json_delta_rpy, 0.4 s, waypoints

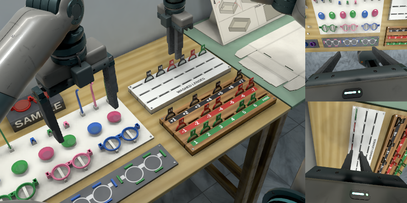R 717 -213 87, -1 0 -100, -99 11 1, 26. L 511 247 263, 0 0 -100, 0 -100 0, 128. Base. Camera 49 437 771, 56 -45 -70, -66 -75 -5

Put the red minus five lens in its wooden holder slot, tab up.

{"right": {"position": {"x": 20.2, "y": -3.2, "z": -48.0}, "rotation": {"roll": -0.3, "pitch": -0.8, "yaw": 0.0}}, "left": {"position": {"x": 0.0, "y": 0.0, "z": -0.1}, "rotation": {"roll": -0.1, "pitch": 0.0, "yaw": 0.0}}, "base": {"forward": -0.2, "left": 0.0, "turn_left": 0.0}}
